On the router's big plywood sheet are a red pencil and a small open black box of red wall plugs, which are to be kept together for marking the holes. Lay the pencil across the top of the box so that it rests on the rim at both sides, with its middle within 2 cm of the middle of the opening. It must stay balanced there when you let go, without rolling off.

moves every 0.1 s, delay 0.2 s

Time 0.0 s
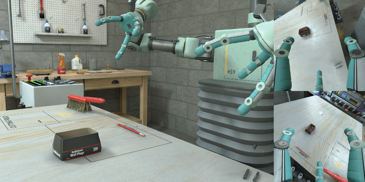C508 R484489490455554429423517562142t500418647i571541647m429541647e499487594 L549513389442565549564499577142t500582647i571459647m429459647e643507379

R501499501 L501499501
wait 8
Rt500501500i499500500m501500500
R501500500501498501500t500509500i492496500m508496500
R502502499503496501500t500512500i490494500m510494500
R503505498505494502500t500511500i491494500m509494500
R505507497506492503500t500508499i491495499m509495499
R506510496508489504500t500506500i491495500m509495500
R507513496509487504500t500505500i491495500m509495500
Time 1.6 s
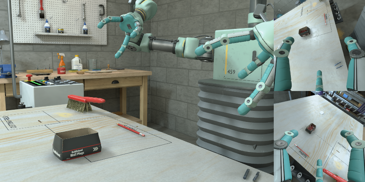C508 R484490489457555429421515559124t500430647i561535647m439535647e499487594 L549513389442565549564499577142t500582647i571459647m429459647e643507379

R507516495509486505500t500506500i490494500m510494500
R507518494509486505500t500507500i490494500m510494500
R507521494509485505500t500508500i490494500m510494500
R507522494509485504500t500508500i490494498m510494498
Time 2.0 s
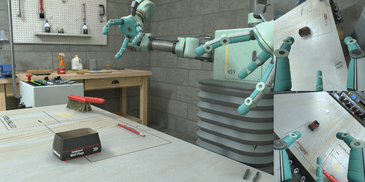C508 R486494488464560429413506549103t500437647i550529647m450529647e499487593 L549513389442565549564499577142t500582647i571459647m429459647e643507379

R507523494508485504500t500508500i490494494m510494494
R507524494508485504500t500508500i490494490m510494490
R507526494508484504500t500509499i489494488m511494488
R507527494508484504500t500512493i490495491m510495491
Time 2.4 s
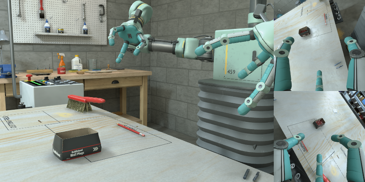C508 R488502485473566430406497534076t500448647i537521645m463521645e498489591 L549513389442565549564499577142t500582647i571459647m429459647e643507379

R507527494507484505500t500512490i491495496m509495496
R507529494506484505500t500512488i493496499m507496499
R508530494505485508500t500511492m504497500
R508532494504486509500t500508496
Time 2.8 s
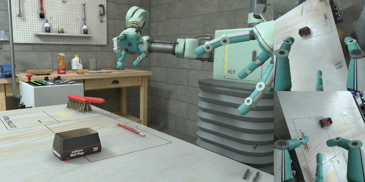C508 R491511483482571432402491516047t500462641i524514633m476514633e497491589 L549513389442565549564499577142t500582647i571459647m429459647e643507379

R509533494503486511500t500506499
R508534494502486512500t500505500
R508534495502486512500t500495502i497498498m504498498
R507533495502487512500t500502500i501500500m501500500
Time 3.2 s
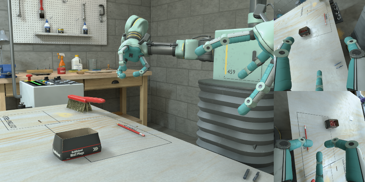C508 R493521481486573433402481499033t500473633i520512633m480512633e496495588 L549513389442565549564499577142t500582647i571459647m429459647e643507379

R507532495502487512500i501500500m499500500
R507531495502487512500m498501501
R506530496502487512500
R506527497502488512500
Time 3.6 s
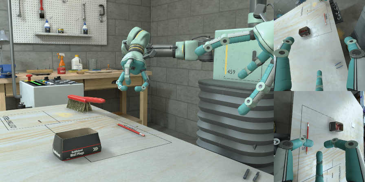C508 R495533479487573433407468484030t500475633i519511632m481511632e496500587 L549513389442565549564499577142t500582647i571459647m429459647e643507379

R505524498502489511500
R505519498502490509500
R503514499501492507500
R502509499501494505500
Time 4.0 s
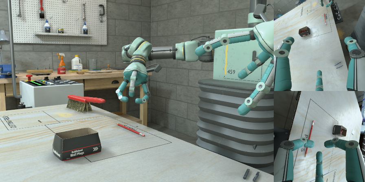C508 R497542477486573433415456470030t500477633i520511632m480511633e496504586 L549513389442565549564499577142t500582647i571459647m429459647e643507379

hold
hold
hold
R501499501
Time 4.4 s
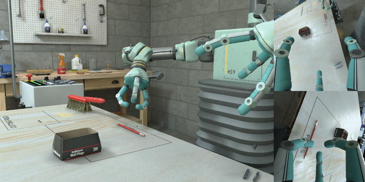C508 R497547476486573433421451463030t500477633i520511632m480511633e496506585 L549513389442565549564499577142t500582647i571459647m429459647e643507379

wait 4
R501498501
hold
hold
R500502496502499498500
R498507489504498495500
R496519482508497490500
R494529478510496488500
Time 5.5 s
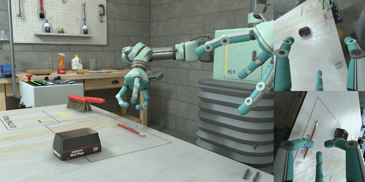C508 R498547476488574434421453462030t500477633i520511632m480511633e495506585 L549513389442565549564499577142t500582647i571459647m429459647e643507379

R495537482510496488500
R497538488508497490500
R499531496
R500523500
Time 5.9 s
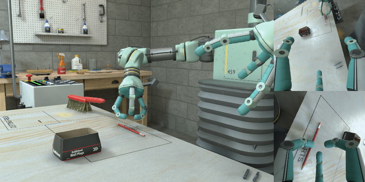C508 R496557469500581442417467454030t500477633i520511632m480511633e493507575 L549513389442565549564499577142t500582647i571459647m429459647e643507379

hold
R501506501
hold
hold
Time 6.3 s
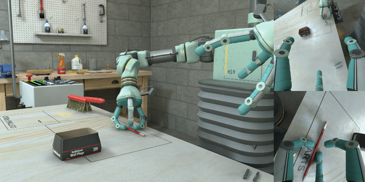C508 R496565469504583444417472453030t500477633i520511632m480511633e493511572 L549513389442565549564499577142t500582647i571459647m429459647e643507379

Rt500504500i497498500m504498500
R500501501t500505500i496498500m505498500
Ri496498500m505497500
R500501501t500504500i496498500m505497500
Rt500503500i496498500m505497499
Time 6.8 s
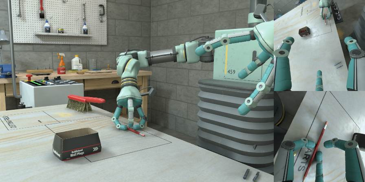C508 R496565469504583444417472452025t500480632i518510632m482510633e493511572 L549513389442565549564499577142t500582647i571459647m429459647e643507379

Rt500504500i496498500m505497499
Rt500504500i496498500m505497500
Rt500504500i496498500
Rt500504500i496497500m504498500
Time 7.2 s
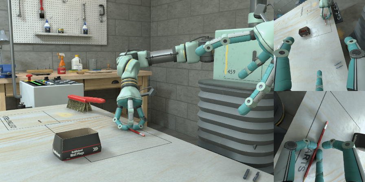C508 R496565469504583444417472452014t500484632i513508632m488507632e493512572 L549513389442565549564499577142t500582647i571459647m429459647e643507379

Rt500499500i496497500m505497500
Ri496497500m500499500
R500498501i496498500m499499499
R501493501t500501500i499500500m501498499
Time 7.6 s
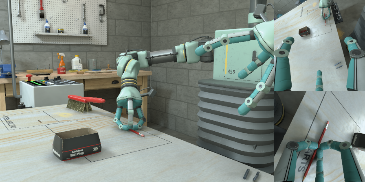C508 R496565469504583444417472453006t500487633i509505633m492506634e493512572 L549513389442565549564499577142t500582647i571459647m429459647e643507379

R500485500t500503499i498499498m505496497
R498471496500501500500t500505497i495498495m508495495
R495460491500502500500t500504497i497499497m505496496
R488452479500505500500t500503498i498500498m503497497
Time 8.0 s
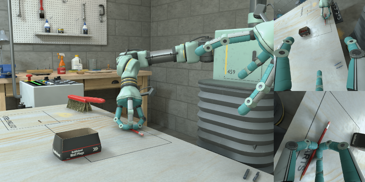C508 R496564469504583444417472453004t500486633i507503633m493505633e493511572 L549513389442565549564499577142t500582647i571459647m429459647e643507379

R480450467500507500500
R472455455500509500500
R468464447500509500500
R465474443500509500500
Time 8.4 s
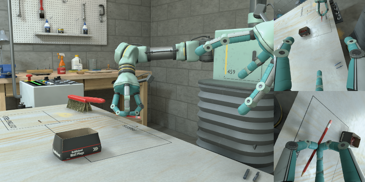C508 R492550463501583444415472456003t500487633i507503631m494505633e492504567 L549513389442565549564499577142t500582647i571459647m429459647e643507379

R464482440500509501500
R463490440500509501500i497499498m503496497
R462496440500508501500t500504498i496499498m504496497
R464502443499508501500t500505497i495498497m505495496
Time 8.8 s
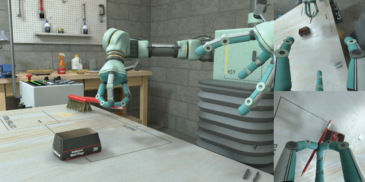C508 R481541445496583444410473465003t500487633i507503631m494505632e492497548 L549513389442565549564499577142t500582647i571459647m429459647e643507379

R467506447499508501500m506495495
R474508458499508501500t500506496i494498496m507494495
R480509470499506501500i494498496
R488506484499504501500
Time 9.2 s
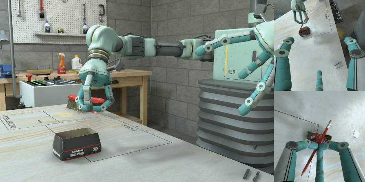C508 R468541425492583445408473473003t500487633i506502631m494505632e498496524 L549513389442565549564499577142t500582647i571459647m429459647e644507379

Rt500505497i495499497m506494496
R499500500t500503498i497500499m503495498
Ri498501499
L500498502
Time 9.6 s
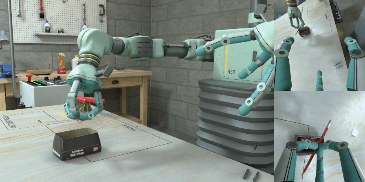C508 R463543417488583445406472478002t500487633i506502631m494505633e505497511 L549513389442565549564499577142t500582647i571459647m429459647e644507379

hold
hold
hold
R502499504
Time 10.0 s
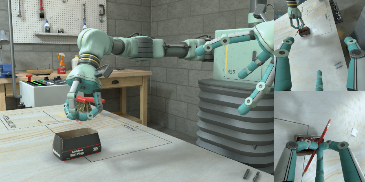C508 R462543417488583445407472478003t500487633i507502632m494505633e505497511 L549513389442565549564499577142t500582647i571459647m429459647e643507379

hold
hold
hold
hold
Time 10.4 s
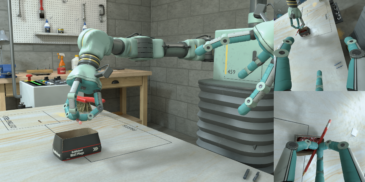C508 R463543417488583445407472478003t500487633i507502632m494505633e505497511 L549513389442565549564499577142t500582647i571459647m429459647e643507379

R502507502
R501516502
R501522502
R501520502
R502516502
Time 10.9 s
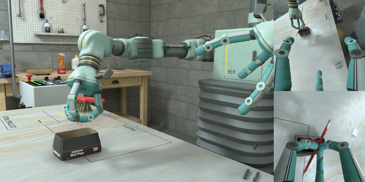C508 R463545417488583445407472478003t500487633i507502632m494505633e505499511 L549513389442565549564499577142t500582647i571459647m429459647e643507379

R502512503
hold
R501503503
hold
